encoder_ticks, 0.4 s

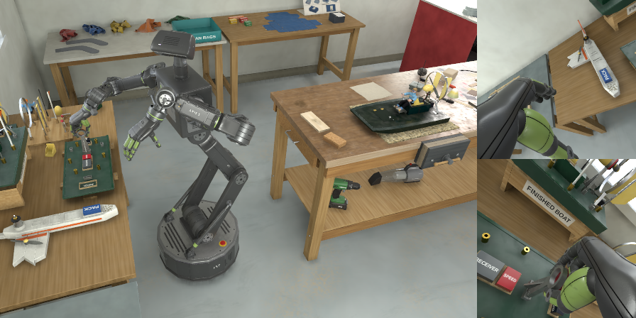R joints 60 43 -55 120 37 -101 69, 491 -187 158, 4 -2 -100, 97 -22 4, 15, tips 16 25 124, 15 65 124, 6 46 60, -10 43 56, -22 42 51. L joints 31 105 8 119 104 -84 30, 340 382 387, 0 0 -100, -100 0 0, 96, tips 15 12 123, 21 -106 124, 4 -106 125, -13 -107 122, -28 -104 102. Torso joints 461. Base. Camera 604 1516 1231, -40 -67 -62, -87 50 1
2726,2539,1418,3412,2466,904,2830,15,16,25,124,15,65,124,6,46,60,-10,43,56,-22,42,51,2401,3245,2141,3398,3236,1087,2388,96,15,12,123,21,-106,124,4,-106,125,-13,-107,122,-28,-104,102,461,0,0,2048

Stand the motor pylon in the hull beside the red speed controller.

2726,2537,1419,3412,2474,899,2829,20,16,22,124,15,69,125,6,46,61,-10,43,55,-22,42,51,2400,3246,2142,3398,3237,1087,2388,96,15,12,123,21,-106,124,4,-106,125,-13,-107,122,-28,-104,102,461,0,0,2048
